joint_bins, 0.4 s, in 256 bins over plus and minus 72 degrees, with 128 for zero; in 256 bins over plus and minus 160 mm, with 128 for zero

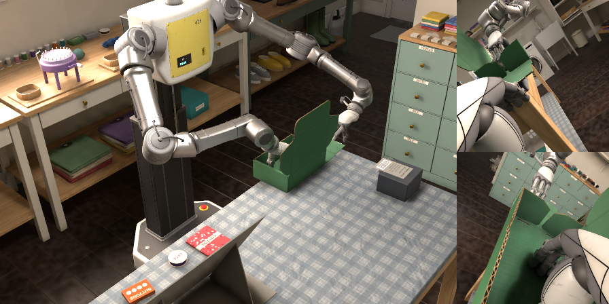R joints 43 33 -61 104 57 -55 -7, 565 -3 897, 0 0 -100, 25 97 0, 73, tips 11 6 133, 25 98 135, 6 93 134, -11 97 131. L joints 32 52 -38 60 123 -78 -102, 558 375 827, -1 -34 -94, 1 94 -34, 104, tips 7 23 126, 25 -125 127, 7 -125 128, -11 -126 124. Torso joints 847. Base. Camera 1545 -1327 2059, -57 61 -55, 74 67 -4

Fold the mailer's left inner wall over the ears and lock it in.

128 128 128 128 128 128 128 184 128 128 128 128 128 128 128 128 128 128 128 128 126 138 127 153 130 137 144 255 129 120 133 128 139 133 128 139 133 128 139 133 129 128 128 128
